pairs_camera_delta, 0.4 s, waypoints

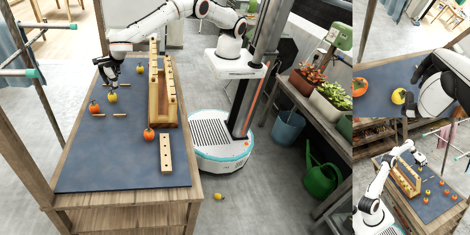R -334 -158 1052, -5 77 64, -65 -51 56, 9, tips 24 45 155, 25 89 156, 9 61 105, -14 57 94, -30 56 85. Base. Camera 1484, 6 -76 -64

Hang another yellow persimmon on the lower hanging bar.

position x=+1 y=+6 z=+8 rotation rx=+0.1 ry=-1.7 rz=-1.0 thumb thumb_x=+0 thumb_y=+2 thumb_z=-1 index index_x=+0 index_y=-1 index_z=+0 middle middle_x=+0 middle_y=+1 middle_z=+0 ring ring_x=+0 ring_y=+0 ring_z=-1 little little_x=+0 little_y=+0 little_z=-1 | base forward=+0 left=+0 turn_left=+0.0
